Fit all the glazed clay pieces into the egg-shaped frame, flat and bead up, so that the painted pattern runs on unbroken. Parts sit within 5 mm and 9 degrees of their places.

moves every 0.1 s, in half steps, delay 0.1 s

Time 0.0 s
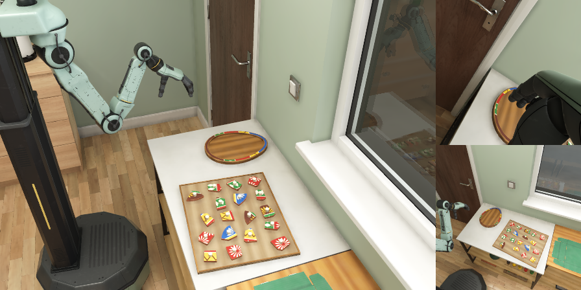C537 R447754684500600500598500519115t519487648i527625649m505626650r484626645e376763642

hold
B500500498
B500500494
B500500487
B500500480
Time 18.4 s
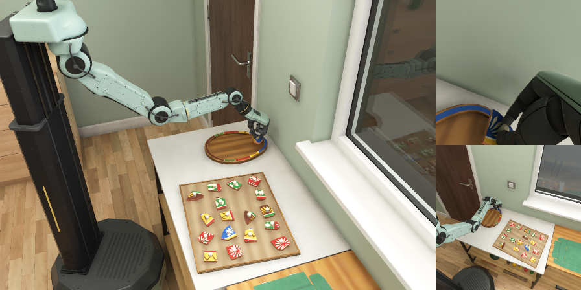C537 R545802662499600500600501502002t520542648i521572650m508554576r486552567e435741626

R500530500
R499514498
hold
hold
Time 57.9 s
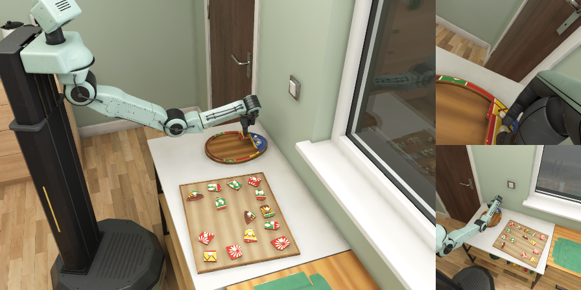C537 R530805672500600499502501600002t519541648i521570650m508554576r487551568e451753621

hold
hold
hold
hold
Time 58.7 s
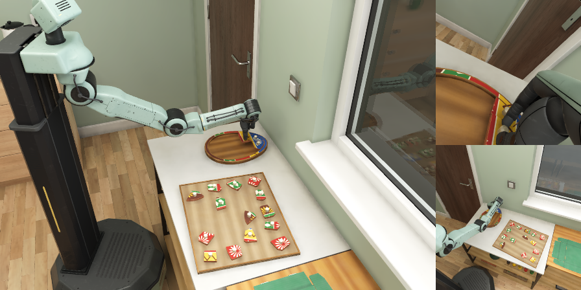C537 R530808672500600500502500600002t519541648i521570650m508554576r487551568e451753621

R500508500
R501508502
R501508502
R501508502
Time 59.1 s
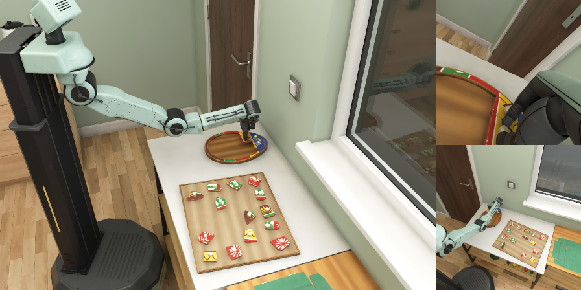C537 R531809672500600500503500600002t519541648i521570650m508554576r487551568e451753621

R501506502
hold
R500500500
hold
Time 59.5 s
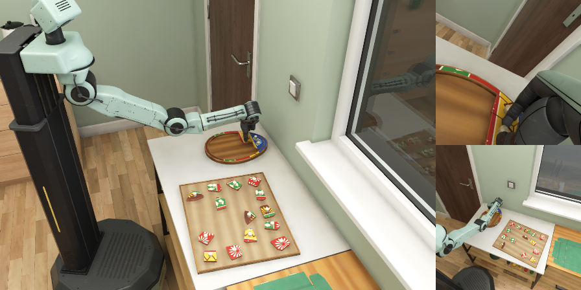C537 R531810672500600500503500600002t519541648i521570650m508554576r487551568e452753621

hold
Rt501505499i501495499r500501500
Rt500501500i500499500r500501500
Rt500499500i500501500r500499500
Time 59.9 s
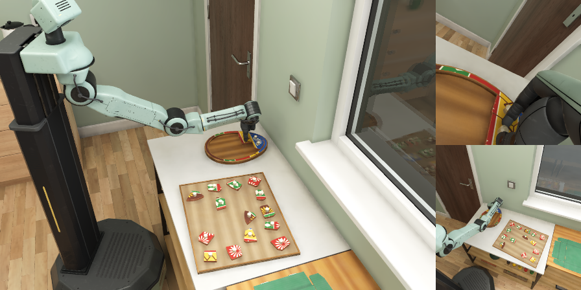C537 R531810672500600500503500600003t519540648i521571650m508554576r487551568e452753621

Rr500499500
Rt500499500i500501500
Ri500501500
Rt500497500i499503500
hold
Ri499503500m500500502r500499502
Ri500502500r500499506
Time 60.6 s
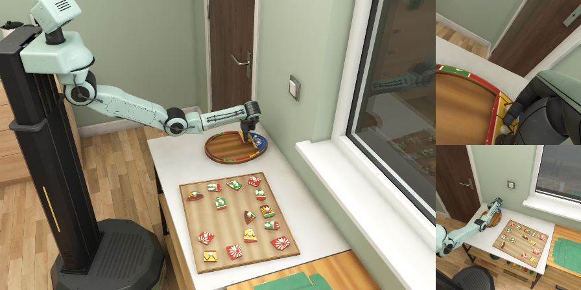C537 R531810672500600500503500600009t519536648i521575650m508554577r487550568e452753621

R500494500m500499508r500498507
R500476500i500501500m500499505r500499507
R500464496500502500500m500497506r500499506
R496466484500506500500m499498505r500500504
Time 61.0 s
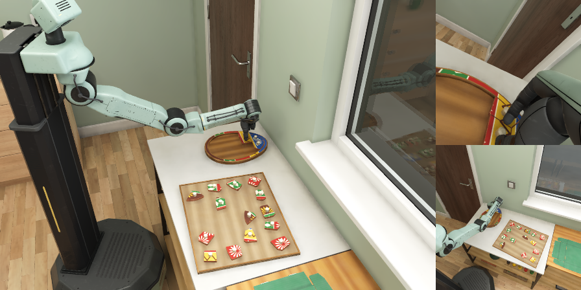C537 R531806672500600500504500600009t519536648i521577650m509552584r487548577e451753621

R493476468501514502500
R488482445501522502500m500501502
R482488428500530500500m500501502
R477492415500536500500
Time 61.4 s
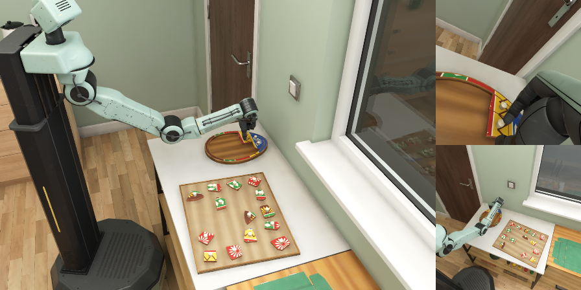C537 R528802661500600500520500598009t519536648i521577650m508551588r487548579e445763615

R475494405501540502500m500501502
R476496395499544503500
R475496387498548501500m500501501
R471496385498548501500
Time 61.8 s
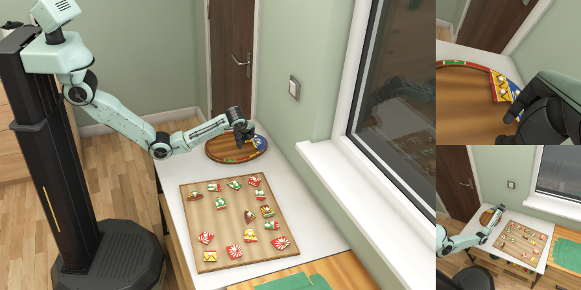C537 R523800638500600500551500586009t519536648i521577650m508552590r487548579e433776604

R471496385499548503500
R473496384499550503500
R472498382498550501500
R472498382498548501500
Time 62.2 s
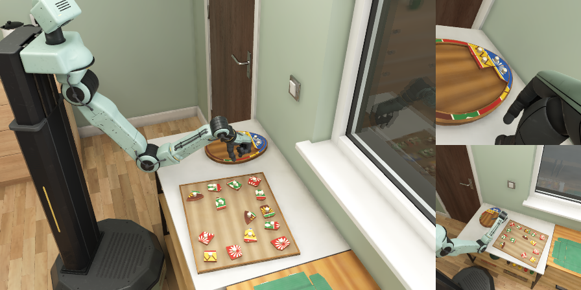C537 R516799613500600501579499562009t519536648i521577650m508552590r487548579e421784596

R473498384498548501500
R473500384498550501500
R473502384498550501500
R473500384498550501500
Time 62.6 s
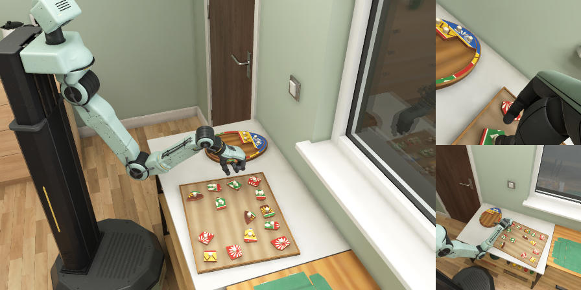C537 R510799587500600501596499528009t519536648i521577650m508552590r487548579e413789590

R472502382498550501500
R474502381498550501500
R475504383498548501500
R475504383498550501500
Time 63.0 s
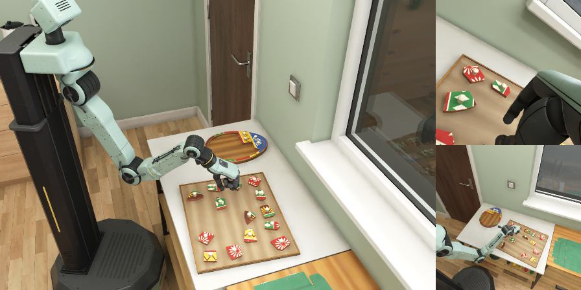C537 R504799562500600501600500491009t519536648i521577650m508552590r487548579e408790585

R472504382498550501500
R472504382498550501500
R474506381498550501500
R474506381498550501500
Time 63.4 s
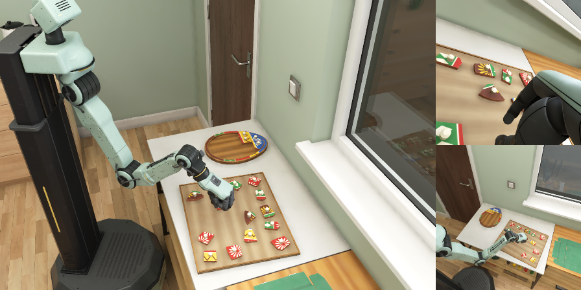C537 R498800536500600501589500455009t519536648i521577650m508552590r487548579e406790580

R472506382498550501500
R473508384496550502500
R475508383496548502500
R476506395498544501500
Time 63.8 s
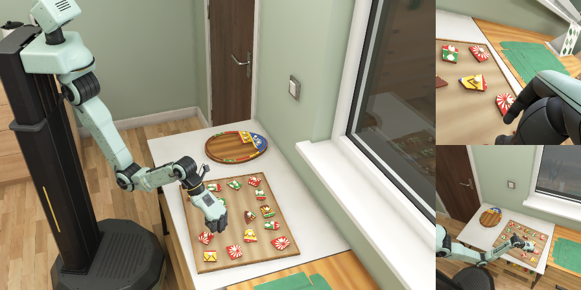C537 R492801511500600501567501425009t519536648i521577650m508552590r487548579e408787572

R480504411498538501500
R486508436498526501500
R493510459497516499500
R496516479496510502500
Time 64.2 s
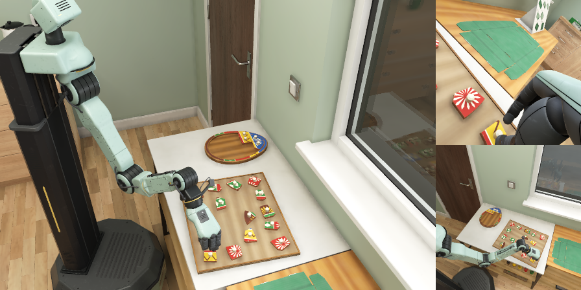C537 R488803496500600501550501413009t519536648i521577650m508552590r487548579e410784567

R499520494498504501500
R500516500
hold
hold
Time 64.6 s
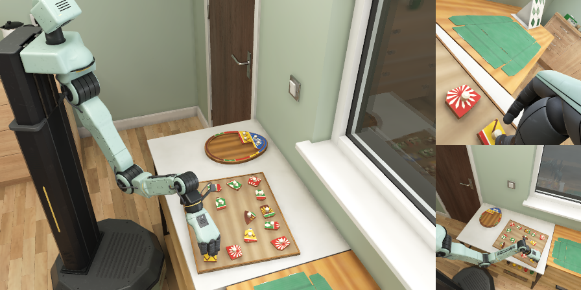C537 R488806495500600500548500412009t519536648i521577650m508552590r487548579e409785568

hold
R501502502
R501504502
R500508500
R500510500
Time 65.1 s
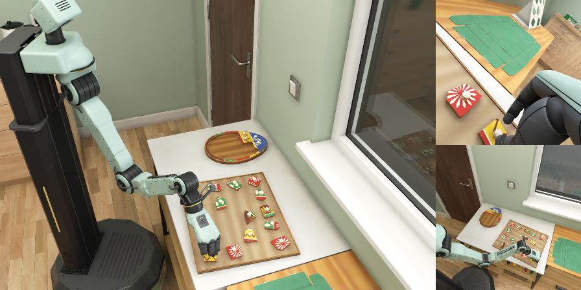C537 R488807495500600500548500412009t519536648i521577650m508552590r487548579e409785568

R500510500
R500508500
R500508500
R500508500
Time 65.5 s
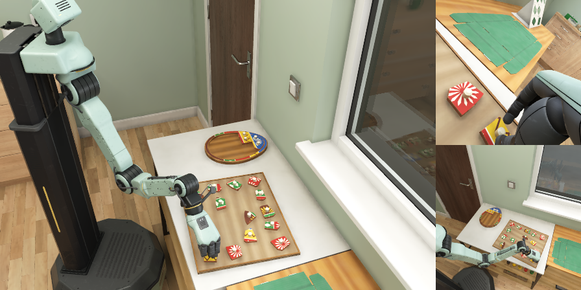C537 R488809495500600500548500412009t519536648i521577650m508552590r487548579e408786569

R500508500
R500508500
R500508500
hold
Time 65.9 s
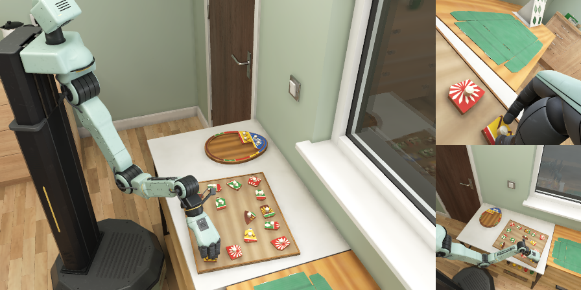C537 R488811495500600500548500412009t519536648i521577650m508552590r487548579e408786569

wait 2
Rt500501500i500497500
Rt500504500i500495500
Ri500495500
Rt500503500i501494500
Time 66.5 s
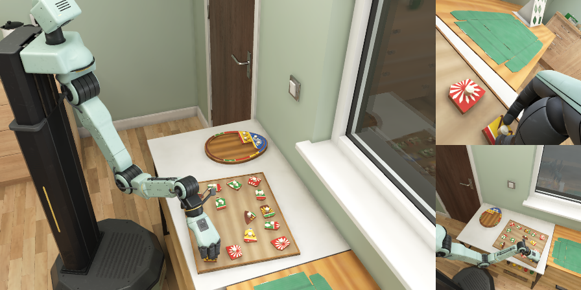C537 R488811495500600500548500412006t519538648i521573650m508552590r487548579e408786569

Rt500503500i501494500
Rt500501500i500498499
Rt501505499i501495498m500500498r500500499
Rt501509497i501492496m500499496r500500496
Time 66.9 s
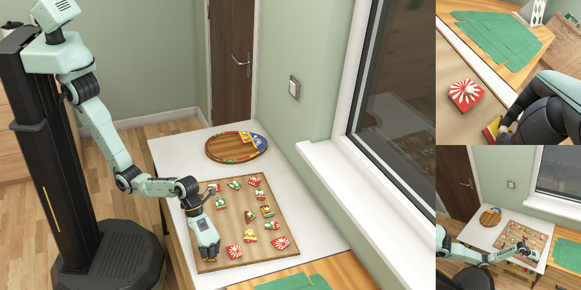C537 R488811495500600500548500412003t519539649i521571650m508552590r487548579e408786569

R500492500t501510497i501491497
R500470500t501510497i501490497m500500496r500500496
R503452505500498500500m500500496r500500497
R505452515500496500500m500500496r500500497
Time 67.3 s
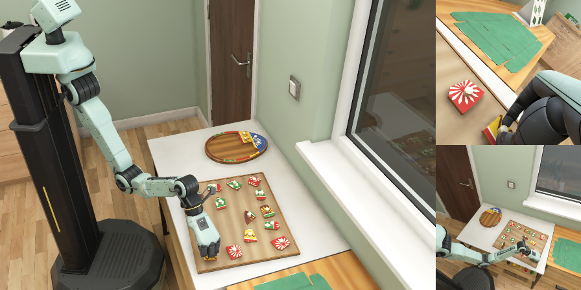C537 R488807495500600500548500412001t519541648i521570650m508552585r487548574e409785568

R510464533500490500500m500500496r500501497
R514476555500482500500
R522484579500474500500m500500496r500501497
R528490600500468500500
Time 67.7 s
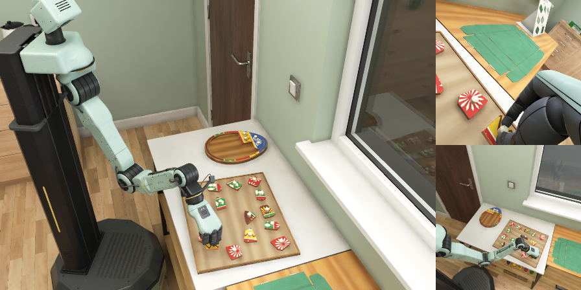C537 R491800505500600500557500418001t519540648i521570650m508552580r487549571e409786572

R532492614501466502500m500501497r500501497
R532494616501464502500
R532494616502462499500
R532494616502462499500m500501498r500501499
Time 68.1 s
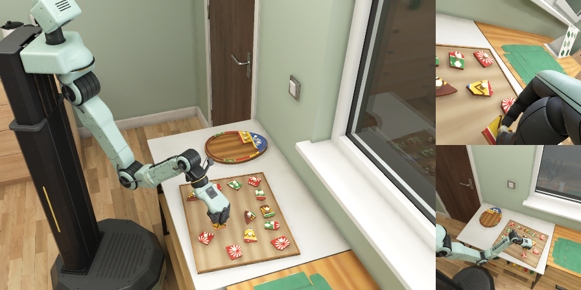C537 R498798529500600499577500436002t519540648i521570650m508553577r487550568e408789580

R532494618503464501500
R532496618503464501500
R532498616502462499500
R533498615502462499500
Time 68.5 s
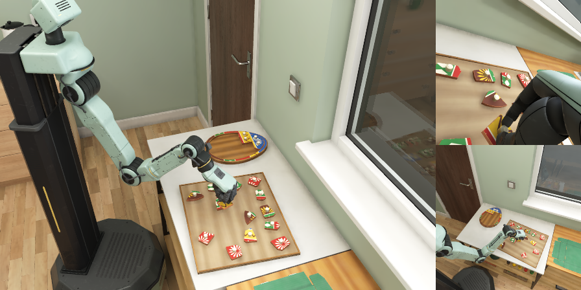C537 R505797555500600499591500459002t519540648i521570650m508554575r487551567e409790587

R533498615503464501500
R532498616503464501500
R532500616502464499500
R534500617502462499500
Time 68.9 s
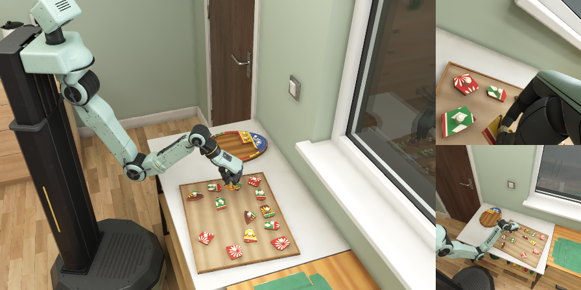C537 R512797581499600499599501486002t519540648i521570650m508554575r487551567e413789593

R534500617502462499500
R533502615502464499500
R532504616502464499500
R532504616502464499500
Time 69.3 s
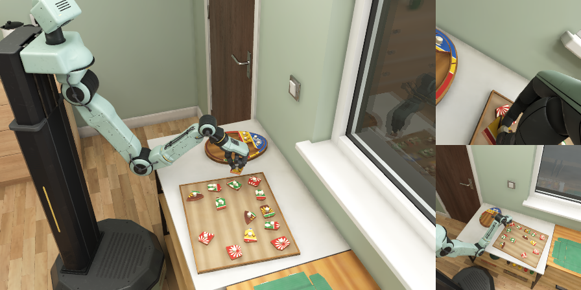C537 R519797607499600499599501515002t519541648i521570650m508554575r487551567e419786600

R533504615502464499500
R533504615502464499500
R533506615502464499500
R534506617504462498500
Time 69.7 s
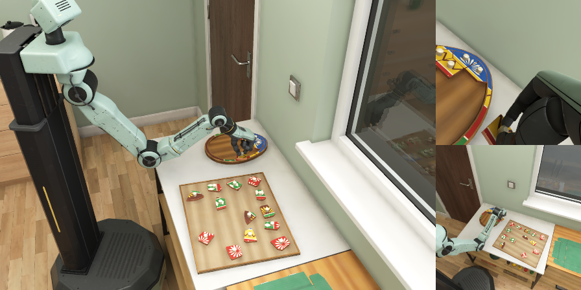C537 R526798632499600499591501541002t519541648i521570650m508554575r487551567e427781608

R532506609504464498500t502510497i501491497
R528506596502470499500
R522506574502478499500
R514510549502486499500
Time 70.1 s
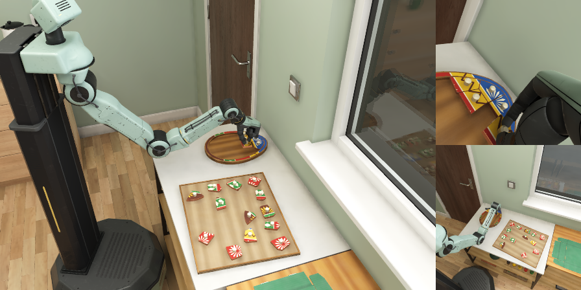C537 R532800655499600499578501563002t519541648i521570650m508554575r487551567e435773616

R509520527502492499500
R505534511
R503536501
R499522498
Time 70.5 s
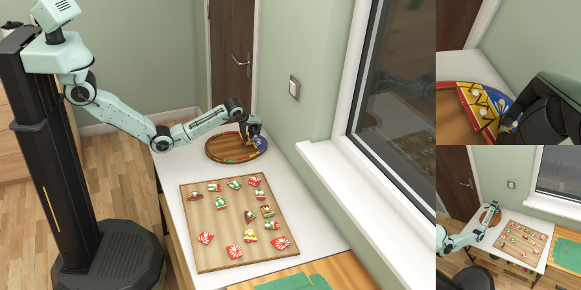C537 R534806660499600500574501567002t519541648i521570650m508554575r487551567e435773617

hold
hold
hold
R502500499
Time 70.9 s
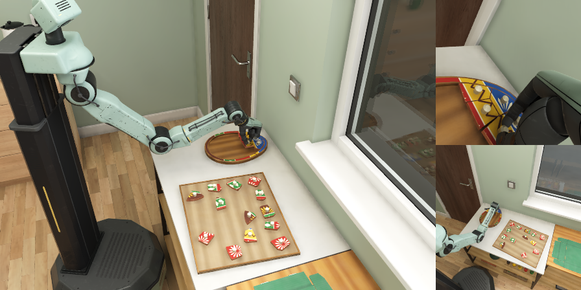C537 R534807660500600500574500567002t519541648i521570650m508554575r487551567e434773617

R502500499500502500500
R502502499500508500500
R502504499500510500500
R500506500
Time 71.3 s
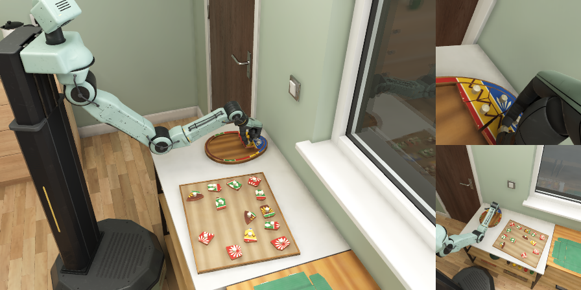C537 R534808660500600500577500563002t519541648i521570650m508554575r487551567e434774617

R500508500
R501510502
R500508504
R500506504
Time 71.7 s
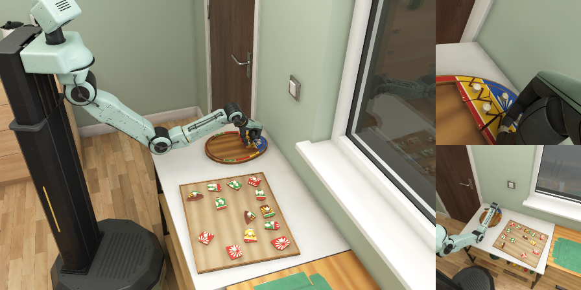C537 R534810661499600500578500563002t519541648i521570650m508554575r487551567e433774617

R501506502
hold
Rt503509497
hold
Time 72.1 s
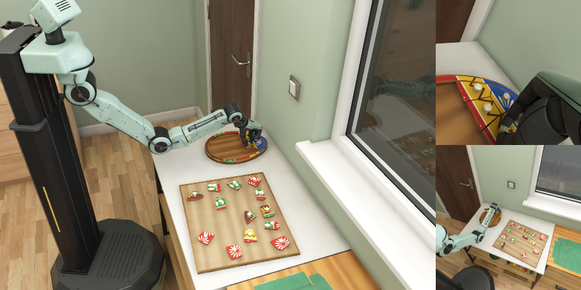C537 R534810661500600500578500563002t519541648i521570650m508554575r487551567e433774617

hold
Rt502506499i501495499
Rt500501500i500499500
Rt499500500i500501500
Rt500499500
Ri500501500
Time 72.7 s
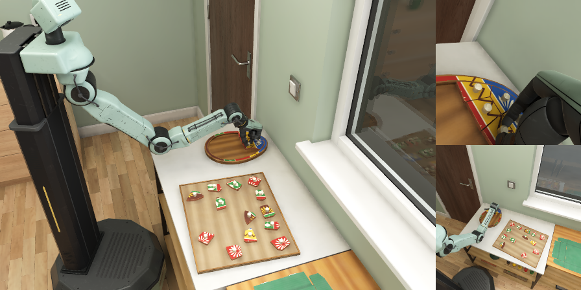C537 R534810661500600500578500563005t520538648i521571650m508554575r487551567e433774617

Rt500499500i500501500
Rt500497500i499503500
Ri499503500
Ri499504500m500500502r500499502
Rm500499506r500499506
R500494500m500497507r500498509
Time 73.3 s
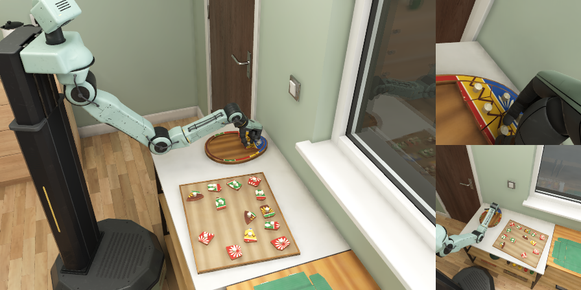C537 R534811661500600500578500563010t519536648i521575650m508554577r487551568e433774617

R500476500i500501500m500499508r500498508
R500464496r500499506
R499464485m500501505
R498474465500502500500r500500502
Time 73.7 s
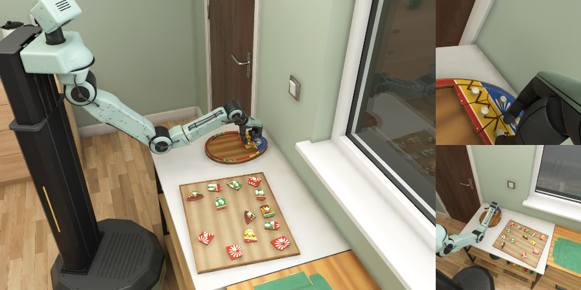C537 R534805660500600500578500563010t519536648i521577650m508552585r487549578e434773617

R498480443500504500500m500500503
R495486420500504500500m499500502
R493488398500504500500
R493490385500506500500
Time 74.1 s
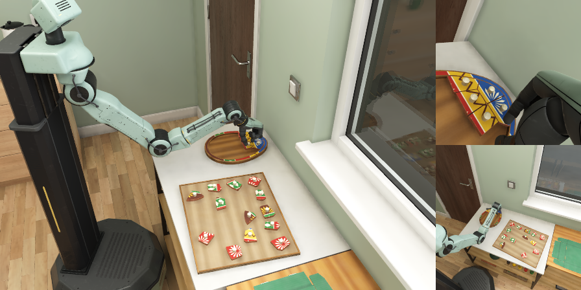C537 R533801646500600500579500561010t519536648i521577650m508552589r487549579e433776609

R493492380501506502500m500500501
R493494380499506503500
R494494382498506501500
R493496383498506501500
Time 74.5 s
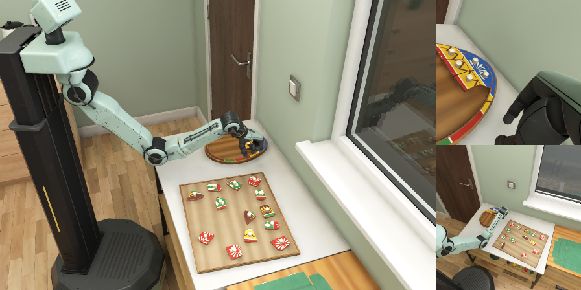C537 R532799619500600500582500557010t519536648i521577650m508552590r487549579e431777598

R492496381498506501500
R493498380500506500500
R494500382500506500500
R494500382498506501500
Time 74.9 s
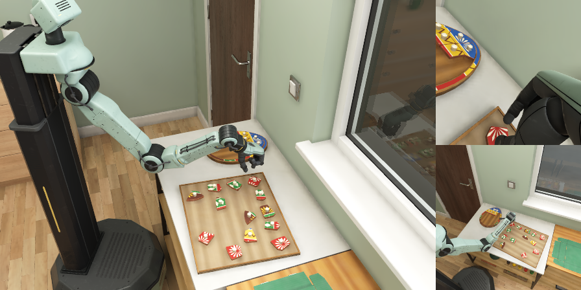C537 R530799593500600501585499553010t519536648i521577650m508552590r487549579e430777586

R493500383498506501500
R492502381498508501500
R492504381500508500500
R494504382500506500500
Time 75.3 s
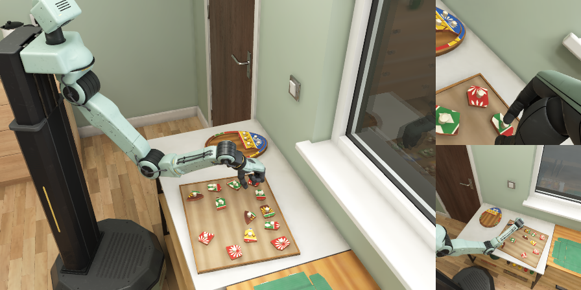C537 R529799567500600500587500549010t519536648i521577650m508552590r487549579e431774575

R494506382498506501500
R494506382498506501500
R493508383500506500500
R493506387499506498500
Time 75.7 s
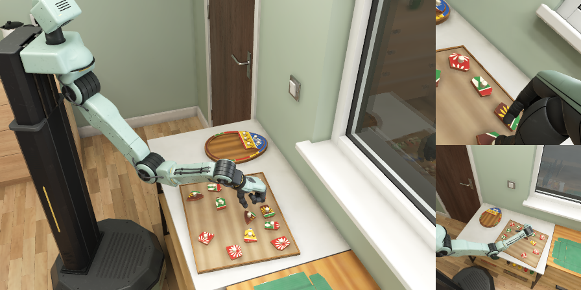C537 R527801540500600501589500545010t519536648i521577650m508552590r487549579e432767562

R494506403497506499500
R495506424
R498508452498504501500
R500512473
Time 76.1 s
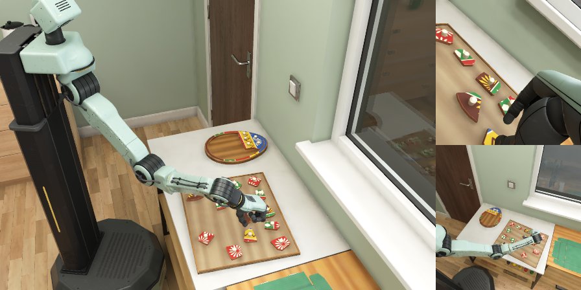C537 R526802521500600500591500542010t519536648i521577650m508552590r487549579e433760553

R499518489
R499520498499500498500
hold
hold
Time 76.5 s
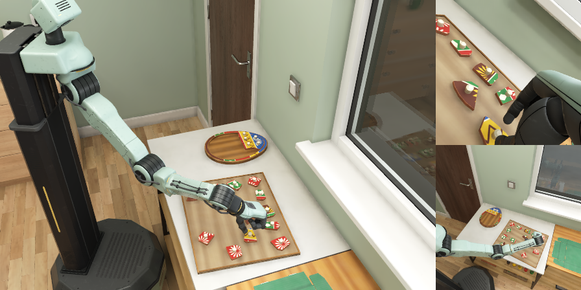C537 R526806518500600500591500541010t519536648i521577650m508552590r487549579e432760552

hold
hold
R500502500
R500506500
R500508500
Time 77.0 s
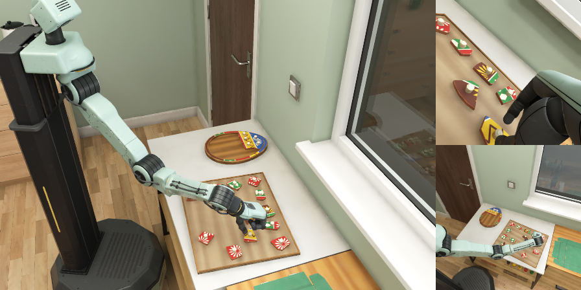C537 R526806518500600500591500541010t519536648i521577650m508552590r487549579e432761552

R502508499
R502508499
R500508500
R498510501
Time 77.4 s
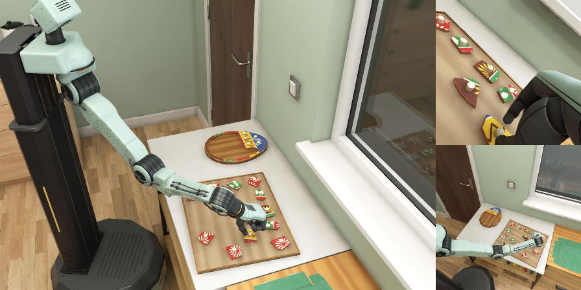C537 R526808518500600500591500541010t519536648i521577650m508552590r487549579e432761552

R500510500
R500508500
R500508500
R500508500
